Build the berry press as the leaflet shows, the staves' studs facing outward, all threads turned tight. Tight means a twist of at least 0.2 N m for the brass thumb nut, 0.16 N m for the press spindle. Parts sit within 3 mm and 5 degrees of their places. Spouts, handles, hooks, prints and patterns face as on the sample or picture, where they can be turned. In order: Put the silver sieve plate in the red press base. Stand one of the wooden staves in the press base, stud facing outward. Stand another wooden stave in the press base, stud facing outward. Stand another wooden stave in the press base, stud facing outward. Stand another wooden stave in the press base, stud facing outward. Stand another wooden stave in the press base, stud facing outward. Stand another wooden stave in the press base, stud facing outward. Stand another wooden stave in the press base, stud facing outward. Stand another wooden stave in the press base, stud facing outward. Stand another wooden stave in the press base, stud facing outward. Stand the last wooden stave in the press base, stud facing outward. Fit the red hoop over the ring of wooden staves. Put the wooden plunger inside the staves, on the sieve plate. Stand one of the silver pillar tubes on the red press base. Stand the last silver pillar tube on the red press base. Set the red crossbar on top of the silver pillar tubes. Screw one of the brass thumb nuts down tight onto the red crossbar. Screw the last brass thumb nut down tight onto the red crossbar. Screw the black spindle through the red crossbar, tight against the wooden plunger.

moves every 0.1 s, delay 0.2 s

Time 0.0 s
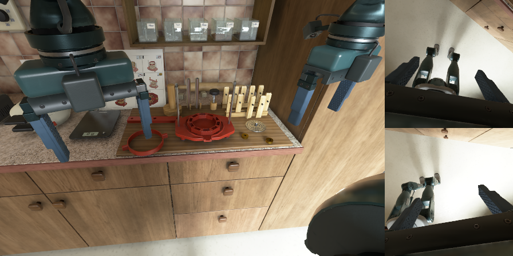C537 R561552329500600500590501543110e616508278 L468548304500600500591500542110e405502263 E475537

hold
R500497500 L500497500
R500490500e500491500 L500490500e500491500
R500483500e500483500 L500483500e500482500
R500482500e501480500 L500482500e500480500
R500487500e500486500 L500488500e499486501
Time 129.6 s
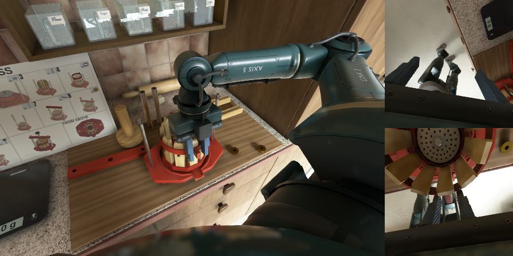C545 R503595321507599486588500548030e574542342 L406546239500600500522500598110e381520174 E462545

R491468511501503501500
R484469521502507501528e488485504
R475479531502510501500e481489507
R469491537502512501500e474496509
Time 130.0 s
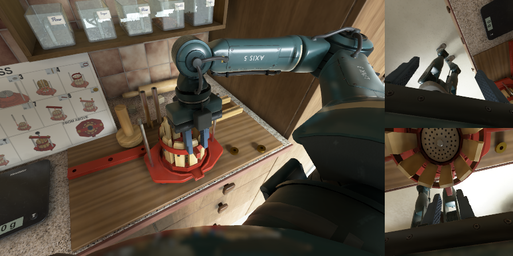C545 R501585324506599487589501545031e571537343 L406546239500600500522500598110e381521174 E462545

R464499539503513501500e472497509
R462501538504514501500
R460499536504514501500
R458498533504514501500
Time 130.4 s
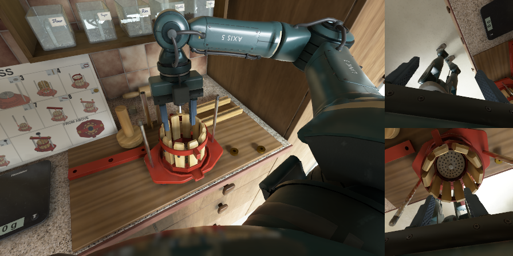C545 R487581339503599489596500529058e559535346 L406546239500600500522500598110e381521174 E462545

R457500531504514501500
R455500528504514501500
R453500526504514501500
R452500523504514500500
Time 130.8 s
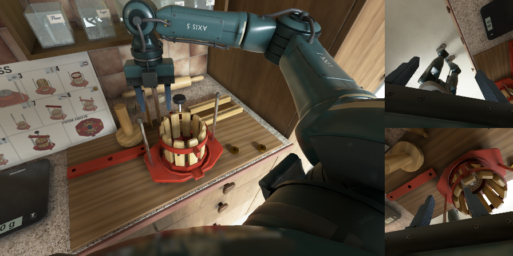C545 R470580352500600494600500509058e542534348 L406545239500600500522500598110e381520174 E462545

R452500520504514500500
R455502517504512500500
R466506512503509500500
R479510507502506500500
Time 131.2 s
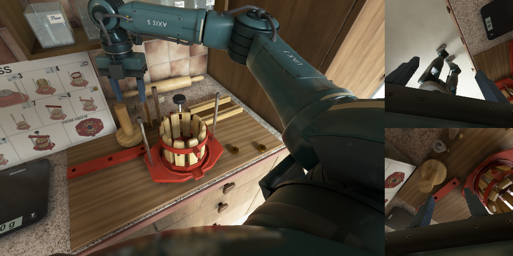C545 R450580361500600499599500489058e522533346 L406545239500600500522500598110e381520174 E462545

R490508504
hold
hold
hold
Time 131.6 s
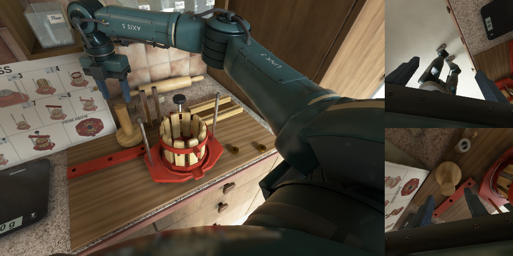C545 R442583364500600501598500482058e515533344 L406545239500600500522500598110e381520174 E462545

R500511500
R500522500
R500526500
R500523501
